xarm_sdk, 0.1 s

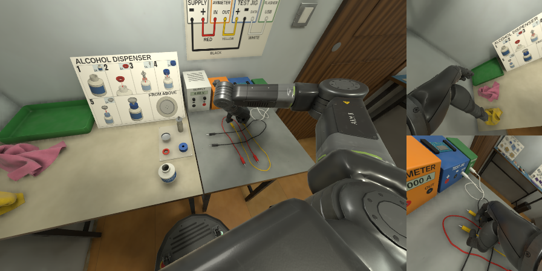R 457 -370 41, 9 -1 -100, -7 -100 0, 12, tips 17 28 106, 18 66 108, 6 44 74, -10 40 66, -22 39 60. L 462 384 479, 0 0 -100, -100 0 0, 96, tips 15 12 123, 21 -106 124, 4 -106 125, -13 -107 122, -28 -104 102. Base. Head -24 48. Camera 102 -31 514, 55 -27 -79, -40 -92 3
right.set_servo_cartesian([457.0, -370.2, 41.3, 179.9, -5.2, -3.7])
right.set_gripper_position(105)
right.move_thumb(17.2, 28.1, 106.1)
right.move_index(17.8, 66.2, 107.6)
right.move_middle(6.4, 43.7, 74.4)
right.move_ring(-9.9, 40.4, 66.1)
right.move_little(-21.7, 38.9, 59.8)
left.set_servo_cartesian([461.8, 384.0, 479.0, 180.0, -0.2, -90.0])
left.set_gripper_position(850)
left.move_thumb(15.0, 12.0, 123.1)
left.move_index(21.1, -105.7, 124.2)
left.move_middle(4.0, -106.2, 125.3)
left.move_ring(-12.6, -106.9, 121.5)
left.move_little(-28.1, -104.4, 102.2)
base.move(0.0, 0.0, 0.0)
head.move(-23.7, 48.0)

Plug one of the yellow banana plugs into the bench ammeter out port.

right.set_servo_cartesian([456.9, -369.7, 31.3, 180.1, -5.3, -3.7])
right.set_gripper_position(106)
right.move_thumb(17.3, 27.9, 106.1)
right.move_index(17.0, 65.5, 107.1)
right.move_middle(6.3, 43.8, 73.9)
right.move_ring(-9.9, 41.2, 65.3)
right.move_little(-21.5, 38.9, 59.8)
left.set_servo_cartesian([461.1, 383.8, 479.4, 180.0, -0.2, -90.0])
